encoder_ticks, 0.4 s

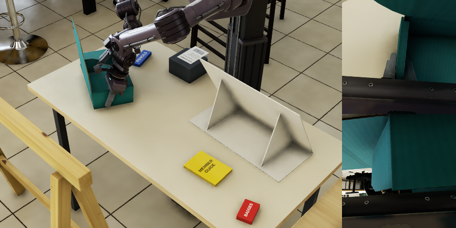R joints 77 34 -119 109 -27 -63 139, 504 -92 45, 73 1 -68, 0 100 1, 3. L joints 89 31 -123 97 -46 -25 -28, 521 142 20, 38 0 -93, 1 -100 0, 10. Torso joints 741. Base. Camera 747 1657 1240, -23 -73 -65, -95 30 0
2924,2435,696,3285,1743,1331,3625,3,3061,2406,645,3152,1521,1769,1733,10,741,0,0,2048

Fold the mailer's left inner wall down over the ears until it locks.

2923,2436,703,3282,1735,1341,3626,18,3029,2401,618,3142,1594,1706,1709,9,739,0,0,2048
